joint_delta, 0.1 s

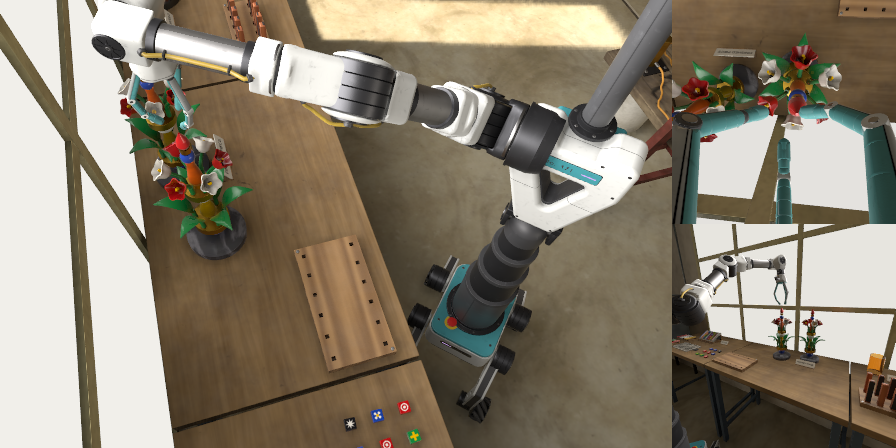R joints 135 19 99 53 -140 -93 -90, 344 -735 464, -3 -8 -100, 95 30 -6, 40, tips 0 -26 200, 23 13 199, -23 13 199. Torso joints 403. Base. Camera 810 -116 1289, -43 -23 -87, -49 87 1

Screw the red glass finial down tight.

R523521549479477480340501t500500500i500500500m500500500 B500500500
